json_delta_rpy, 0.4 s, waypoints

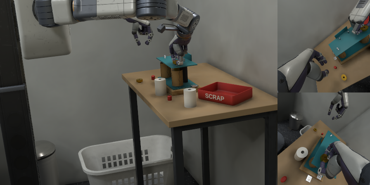R 550 -52 115, 0 0 -100, -4 100 0, 12, tips 18 27 106, 18 65 107, 6 43 72, -10 40 64, -21 40 57. L 471 185 181, 0 0 -100, -100 1 0, 21, tips 14 -29 124, 23 -65 125, 6 -65 125, -10 -40 66, -22 -39 60. Base. Camera -4 -1795 540, 21 94 -28, 97 -24 -8

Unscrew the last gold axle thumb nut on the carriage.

{"right": {"position": {"x": -1.2, "y": 1.6, "z": 0.0}, "rotation": {"roll": 0.3, "pitch": 0.2, "yaw": 48.3}, "grip": 0.00, "thumb": {"thumb_x": 0.0, "thumb_y": 8.1, "thumb_z": -2.1}, "index": {"index_x": 2.0, "index_y": -10.1, "index_z": -3.1}, "middle": {"middle_x": 0.0, "middle_y": 0.0, "middle_z": -4.7}, "ring": {"ring_x": 0.0, "ring_y": -0.1, "ring_z": -3.8}, "little": {"little_x": 0.3, "little_y": 0.0, "little_z": -3.5}}, "left": {"position": {"x": -0.1, "y": -0.1, "z": 0.1}, "grip": 0.23, "thumb": {"thumb_x": 0.1, "thumb_y": 0.3, "thumb_z": 0.1}, "index": {"index_x": 0.0, "index_y": -0.2, "index_z": 0.0}, "middle": {"middle_x": 0.0, "middle_y": -0.2, "middle_z": 0.1}, "little": {"little_x": 0.2, "little_y": 0.0, "little_z": 0.1}}, "base": {"forward": -0.1, "left": 0.0, "turn_left": 0.0}}
